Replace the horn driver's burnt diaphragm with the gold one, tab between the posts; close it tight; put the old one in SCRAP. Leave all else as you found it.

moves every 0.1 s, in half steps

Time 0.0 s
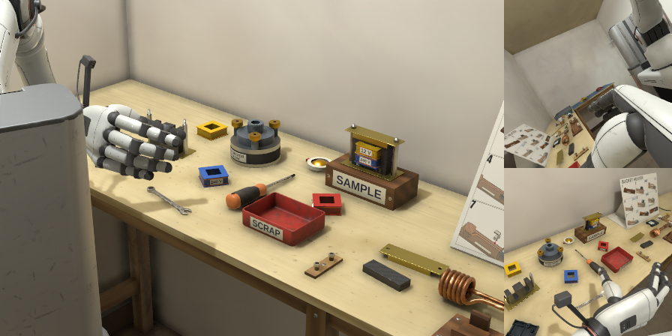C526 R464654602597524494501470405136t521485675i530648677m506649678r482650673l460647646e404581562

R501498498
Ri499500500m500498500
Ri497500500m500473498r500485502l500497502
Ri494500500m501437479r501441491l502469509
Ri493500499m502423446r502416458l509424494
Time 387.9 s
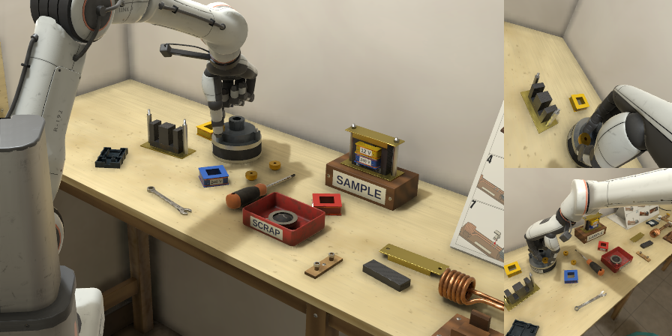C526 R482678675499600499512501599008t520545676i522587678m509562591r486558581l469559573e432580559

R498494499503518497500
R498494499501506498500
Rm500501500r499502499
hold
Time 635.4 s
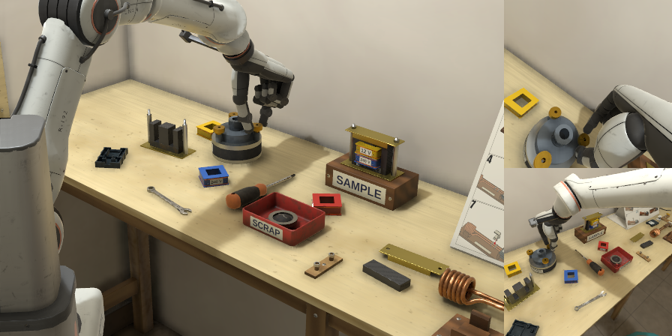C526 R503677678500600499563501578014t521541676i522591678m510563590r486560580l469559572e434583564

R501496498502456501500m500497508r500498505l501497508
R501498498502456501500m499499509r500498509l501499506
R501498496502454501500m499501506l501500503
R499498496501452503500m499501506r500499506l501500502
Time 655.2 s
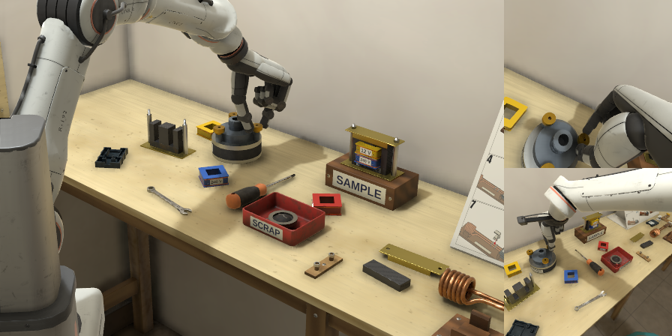C526 R503678678499600500584501554008t521545676i523587678m509564589r485560580l469559573e432584566

R498496499498550499500
R498496499499538497500
R498496499499524497500
R498496499501512498500
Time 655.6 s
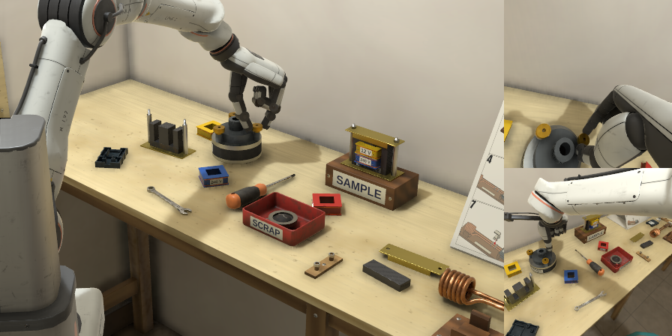C526 R503678678500600500595500532009t521545676i522587678m509564589r485561580l469559573e431586571

hold
hold
hold
R498496499498492499500t502506498i501494498
R499496497500482500500t500501500i500499500
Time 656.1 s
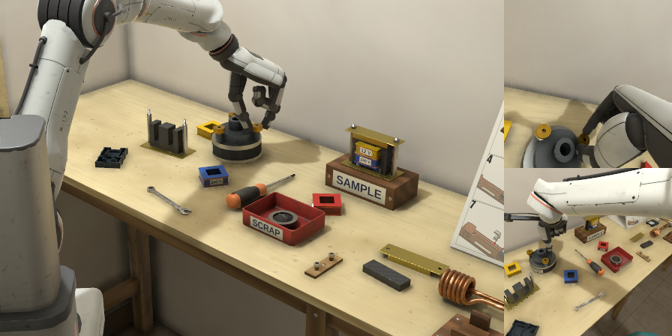C526 R503678678500600500594500534009t521545676i522587678m509564589r485561580l469559573e431586571

R499496497500462500500t500499500i500501500
R499494497500444500500t500498500i500501500
R499494497500440500500t500498500i500502500
R501494496502446501500t500497500i500502500
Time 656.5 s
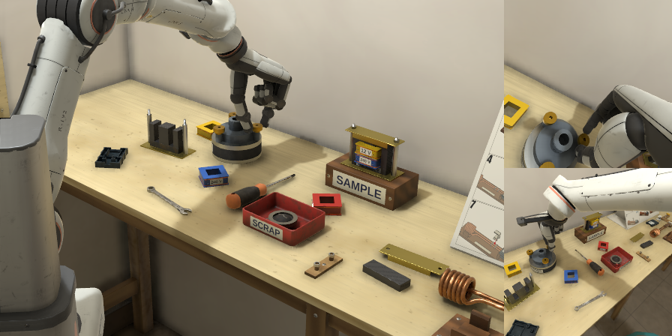C526 R503677678500600499576501565013t521543676i522589678m509564589r485561580l469559573e433584566

R501496496502452501500t500496500i499505499m500500503r500498503l500499502
R501496496502454501500m500498510r500499505l500499505
R501496498502456501500i499503500m500499507r500499505l501498505
R501498498502456501500m499499510r500498509l502496505
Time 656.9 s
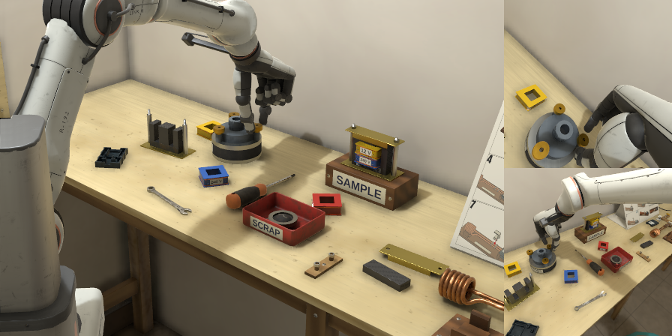C526 R503677678501600499549501587018t521539676i521595678m510562597r486559585l469558577e436584564

R501500498501454503500m499500508l501497505
R499500496501452503500i500499500r500499507l501498504
R499498497501450503500r500500503
R499498497501446503500m500500502r500500502l501500502
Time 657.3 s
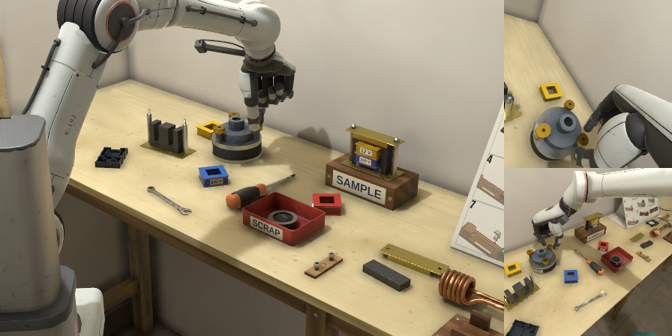C526 R503677678501600499515501599018t521539676i522595678m509562604r486557593l470554582e441586565

R498500499501440503500
R499500497501438503500l500501502
R499498497499438502500
R499500497499448502500
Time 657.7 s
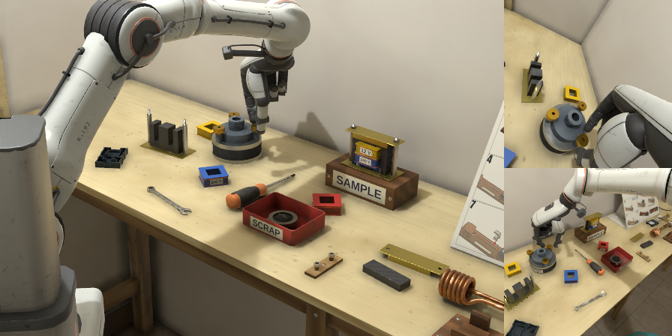C526 R503677678501600500469500595018t521539676i522595678m509562605r486557594l469555584e450595571

R499504497499464504500
R499504496499480504500
hold
hold
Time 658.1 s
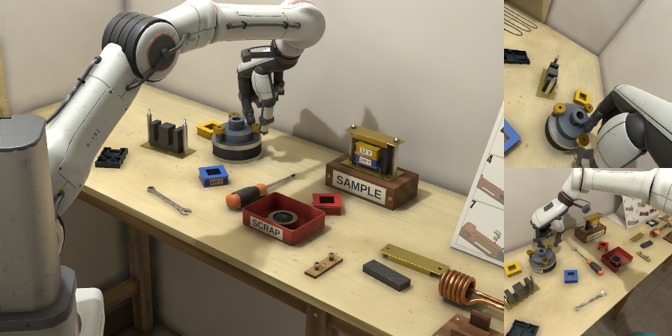C526 R503678678500600500452500588018t521539676i522595678m509562605r486557594l469555585e455601575

hold
Ri500498500
R498496499t500503501i500494500
R498496499500502500500
Rt500504500i500494499l501500500
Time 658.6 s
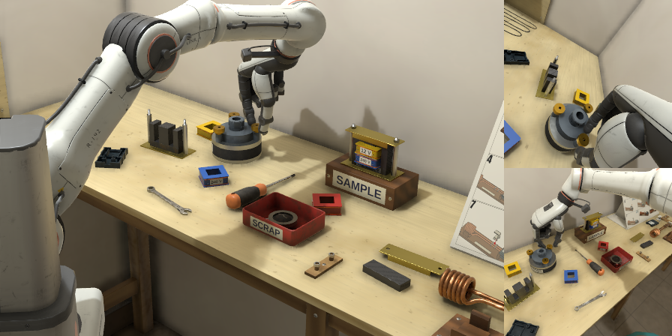C526 R503678678499600500453500588014t521541677i522590678m509562605r486557594l469555585e455601575

Rt500505500i501494500m499500500
R499496497501504498500t500505500i501495500
R499496497501518498500t500501500i500499500
R499498497502534501500t500504498i500495498m501500499r500500499l500500499
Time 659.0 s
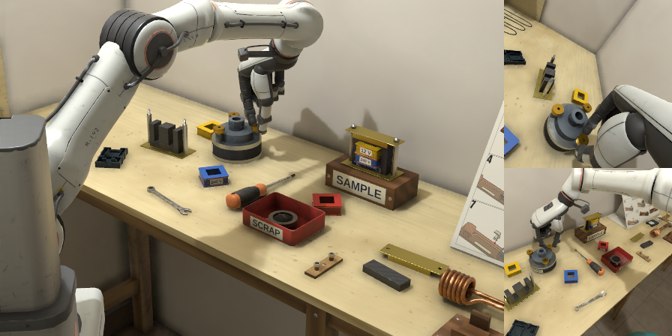C526 R503678678500600500458500591010t521544677i523587679m508562605r486557594l470555584e453599574

R499498497502552501500t501509497i501491497m501500496r500500496l500500497
R499498496500568500500t502513496i501489496m501500495l501501496
R497496495501568498500m500500495r500500496l501501496
R497496497501560498500i501488496m500500495r500500496l501501496
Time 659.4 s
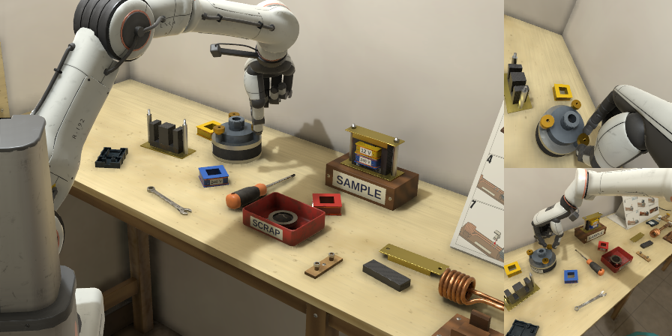C526 R503678678499600500502500600008t520545676i522586678m509562601r486557590l470556580e444589567

R499496497501554498500m500500496r500501496
R499496497501552498500m500500496r500501496l501501497
R497496497501548498500i502488497m500500496r500501496l500501497
R497496497499546497500
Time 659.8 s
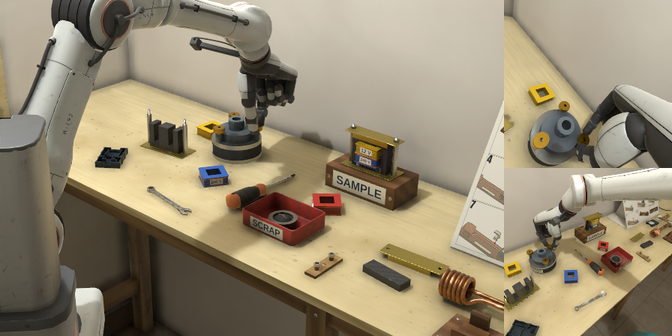C526 R503678678498600500541500591008t521545676i522587678m509562595r486558585l470557576e438584564

R496496499499544497500m500500496r500501496l500501497
R496496499499546497500m500500496l500501497
R496496499499546497500
R498498499498546499500t503511497m500501497r499502498l500501499
